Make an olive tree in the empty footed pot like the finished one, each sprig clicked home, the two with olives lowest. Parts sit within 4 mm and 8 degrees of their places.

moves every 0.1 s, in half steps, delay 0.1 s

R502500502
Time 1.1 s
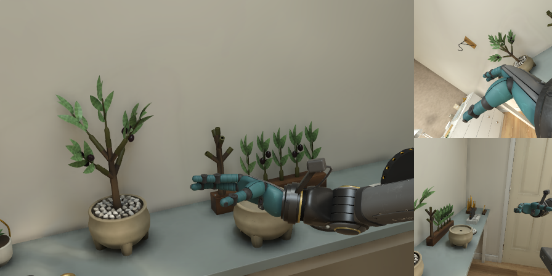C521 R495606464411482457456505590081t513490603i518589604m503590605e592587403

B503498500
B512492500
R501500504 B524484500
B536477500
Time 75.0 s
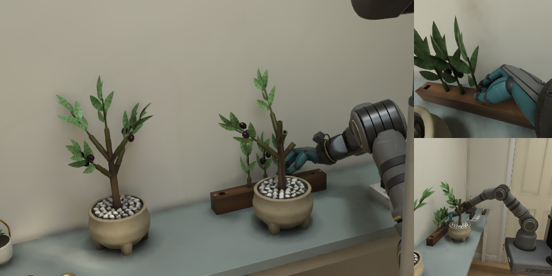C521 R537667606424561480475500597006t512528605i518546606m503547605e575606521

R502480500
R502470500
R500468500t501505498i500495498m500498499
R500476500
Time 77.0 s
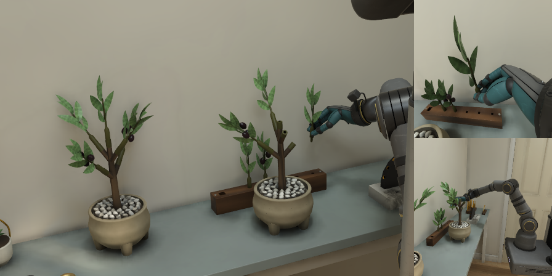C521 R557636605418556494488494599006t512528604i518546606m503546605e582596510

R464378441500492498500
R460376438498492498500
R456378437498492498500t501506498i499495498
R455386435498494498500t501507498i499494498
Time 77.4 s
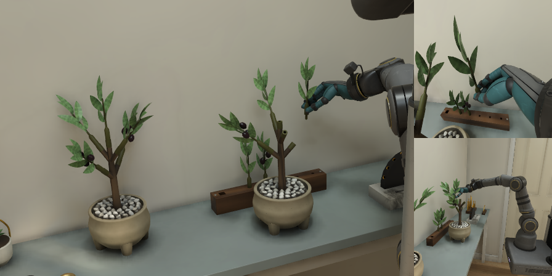C521 R552617596419557490484494598006t512528604i518546606m503546605e584591499

R450404430497498497500t501508498
R447426423495502497500
R441452414493506496500t501507499i499495498
R439474411490508498500t501505499i499496498
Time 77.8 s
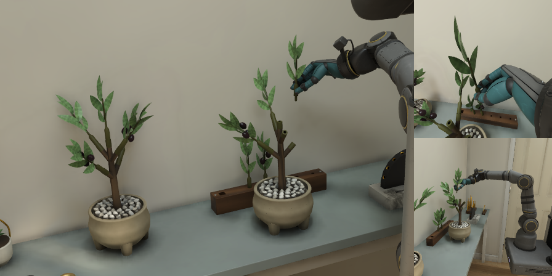C521 R544603585420558488483496598005t512528604i518545606m503546605e587587489

R444496420490508498500
R454512437492508498500
R470530459494506499500
R483538476
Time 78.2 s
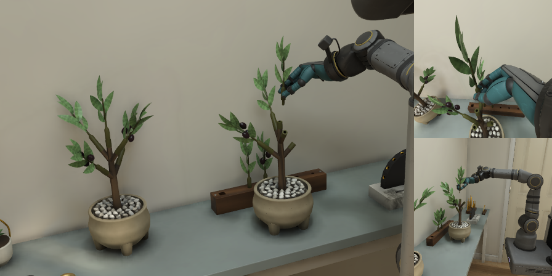C521 R536602573420559489487501599006t512528605i517546605m503546605e592586477

R490532488
R495520495
hold
hold
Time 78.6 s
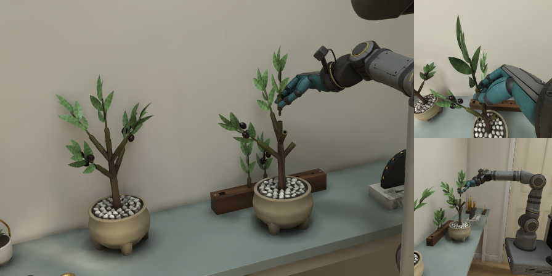C521 R534607570420559490488502599006t512527605i517546605m503546605e594587474

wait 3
R502500502
hold
hold
R501502504498500498500
R499506504497500493500
R499508506496500491500
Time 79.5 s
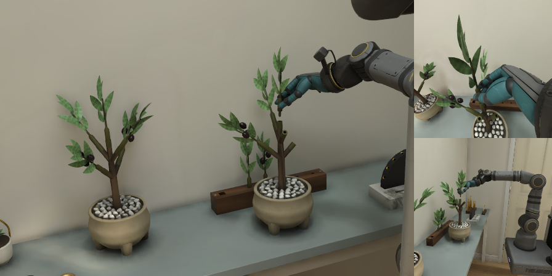C521 R534607570420559489488502599006t512527605i517546605m503546605e594587474

R497510505496500491500
R497512503497500493500
R499514504
R500518502
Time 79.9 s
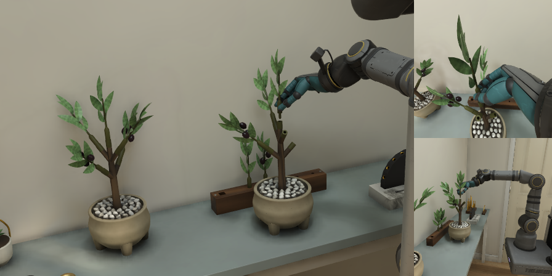C521 R534609571423562488488504599006t512527605i517546605m503546605e593586475

R500518502
hold
hold
hold
